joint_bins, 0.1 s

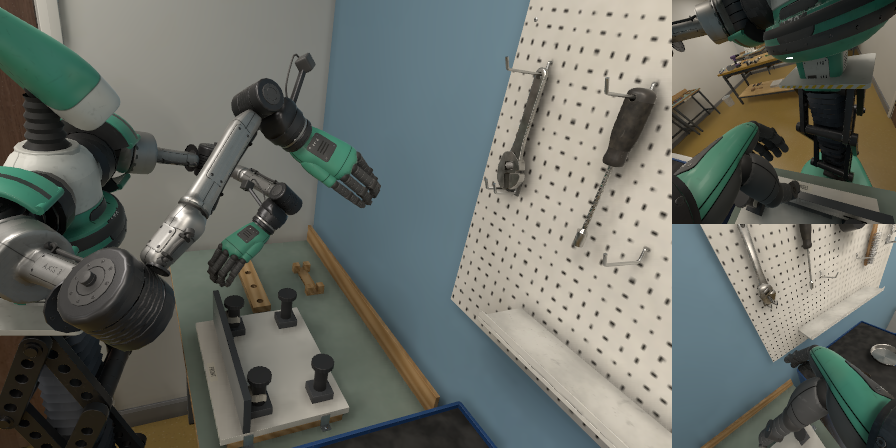R joints 94 46 -57 104 -114 85 -73, 535 -109 575, 34 66 -67, 82 -56 -13, 96, tips 15 -12 123, 21 106 124, 4 106 125, -13 107 122, -28 104 102. L joints 73 35 -78 97 122 -93 -63, 312 53 263, -28 13 -95, 65 75 -9, 44, tips 15 -17 125, 21 -77 125, 4 -76 125, -12 -77 122, -28 -79 109. Torso joints 449. Base. Camera 384 -870 852, 17 88 -44, 98 -13 11

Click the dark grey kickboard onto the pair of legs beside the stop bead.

128 128 128 128 128 128 128 255 128 128 128 128 128 128 128 128 128 128 128 128 128 128 128 130 132 130 132 131 130 142 118 128 128 128 128 128 128 128 128 128 128 128 128 128 128 128 128 128 128 128
